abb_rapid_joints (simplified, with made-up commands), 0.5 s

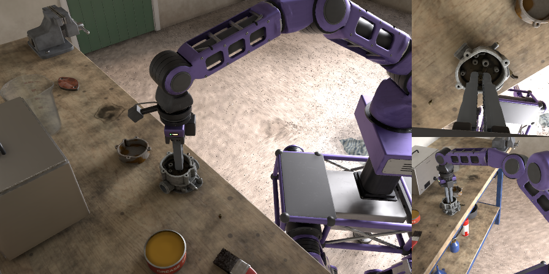R joints -14 55 30 53 -25 78 -146, 606 289 965, 0 -1 -100, 7 -100 1, 7. Torso joints 90. Camera 490 824 1548, 7 -73 -68, -100 -10 0
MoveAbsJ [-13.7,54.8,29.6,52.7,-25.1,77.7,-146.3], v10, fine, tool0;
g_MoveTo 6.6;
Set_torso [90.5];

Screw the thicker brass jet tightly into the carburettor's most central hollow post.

MoveAbsJ [-18.4,53.0,18.5,53.7,-16.0,75.4,-88.7], v100, fine, tool0;
g_MoveTo 0.0;
